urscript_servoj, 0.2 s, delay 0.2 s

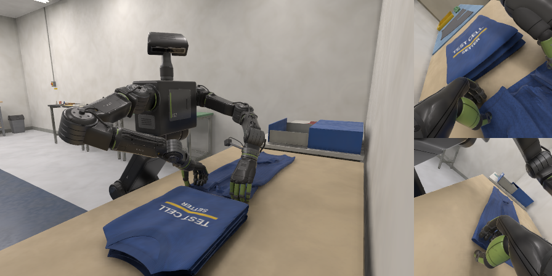R joints 57 73 -90 126 103 -37 -57, 281 -160 819, -1 16 -99, 1 99 16, 29, tips 15 24 124, 21 68 125, 4 69 125, -12 70 122, -28 71 109. L joints 75 -5 -94 55 97 -54 -36, 484 -153 817, 0 13 -99, 0 99 13, 30, tips 15 -24 124, 21 -70 125, 4 -69 125, -12 -70 122, -27 -71 109. Torso joints 403. Base. Camera 814 -887 1202, -53 82 -21, 84 54 0
servoj([1.0024, 1.2654, -1.5765, 2.1975, 1.7944, -0.6387, -0.9918]) # right
rq_move(178) # right
set_thumb([0.015, 0.024, 0.124]) # right
set_index([0.021, 0.068, 0.125]) # right
set_middle([0.004, 0.069, 0.125]) # right
set_ring([-0.012, 0.070, 0.122]) # right
set_little([-0.028, 0.071, 0.109]) # right
servoj([1.3161, -0.0874, -1.6351, 0.9582, 1.6887, -0.9498, -0.6254]) # left
rq_move(176) # left
set_thumb([0.015, -0.024, 0.124]) # left
set_index([0.021, -0.070, 0.125]) # left
set_middle([0.004, -0.069, 0.125]) # left
set_ring([-0.012, -0.070, 0.122]) # left
set_little([-0.027, -0.071, 0.109]) # left
set_torso([0.403])
set_base([0.000, 0.000, 0.0000])

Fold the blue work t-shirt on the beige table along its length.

servoj([0.9817, 1.2573, -1.5704, 2.1861, 1.8415, -0.6122, -1.0448]) # right
rq_move(213) # right
set_thumb([0.015, 0.031, 0.124]) # right
set_index([0.021, 0.060, 0.125]) # right
set_middle([0.004, 0.061, 0.125]) # right
set_ring([-0.012, 0.062, 0.122]) # right
set_little([-0.028, 0.062, 0.109]) # right
servoj([1.3364, -0.0906, -1.6659, 0.9572, 1.6962, -0.9667, -0.6106]) # left
rq_move(209) # left
set_thumb([0.015, -0.031, 0.124]) # left
set_index([0.021, -0.063, 0.125]) # left
set_middle([0.004, -0.061, 0.125]) # left
set_ring([-0.012, -0.061, 0.122]) # left
set_little([-0.027, -0.063, 0.109]) # left
set_base([0.000, 0.000, 0.0002])
